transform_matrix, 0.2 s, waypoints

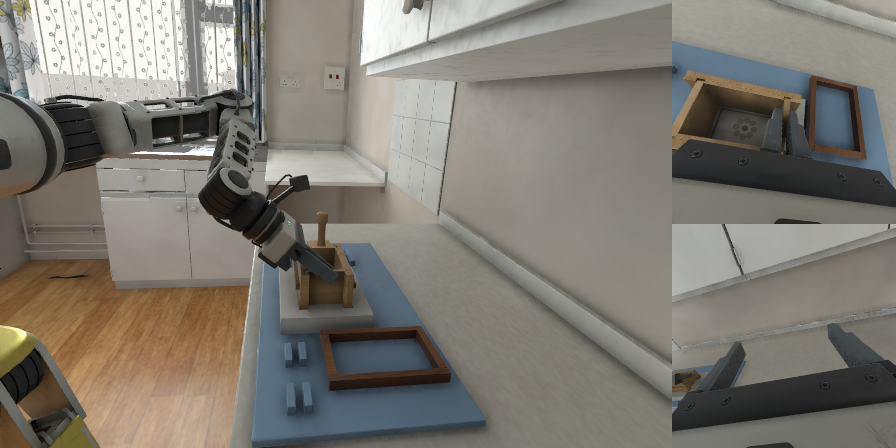R 364 -437 376, 94 33 -7, 33 -94 -3, 110. L 465 229 98, 75 16 -64, 21 -98 0, 7. Base. Camera 505 -344 370, -5 95 -31, 100 7 5
right matrix: 0.074 0.332 0.940 0.364 -0.001 -0.943 0.333 -0.437 0.997 -0.026 -0.069 0.376; gripper: 0.110
left matrix: 0.623 0.212 0.753 0.465 0.137 -0.977 0.162 0.229 0.770 0.002 -0.638 0.098; gripper: 0.007
base: 0.000 0.000 0.000

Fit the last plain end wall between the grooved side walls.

right matrix: 0.074 0.332 0.940 0.364 -0.001 -0.943 0.333 -0.437 0.997 -0.026 -0.070 0.376
left matrix: 0.623 0.212 0.753 0.465 0.137 -0.977 0.162 0.229 0.770 0.002 -0.638 0.096; gripper: 0.022
